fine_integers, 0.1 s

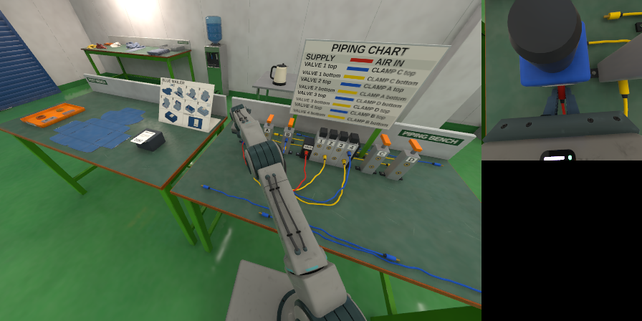R 747 358 57, 41 -4 -91, -10 -100 0, 14. Base. Camera 2 173 607, 70 20 -68, 27 -96 0
74669,35841,5740,30490,-1512,6510,1352,0,0,0

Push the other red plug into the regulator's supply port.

74792,35790,5614,30488,-1519,6641,3152,4,0,0
